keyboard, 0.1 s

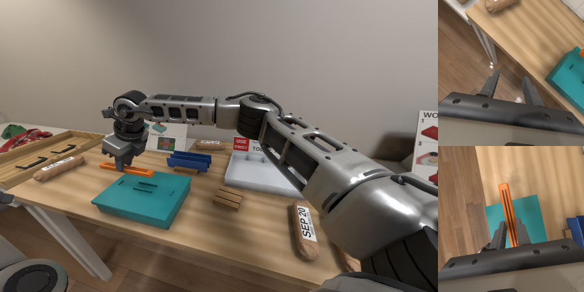R -295 273 367, -44 89 10, 24 1 97, 21. L -520 272 224, -16 84 52, 96 0 30, 49. Base. Camera 1281, 0 49 87, 100 0 0

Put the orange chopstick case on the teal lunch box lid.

R> d13 f7 s3 k1 j1 x21
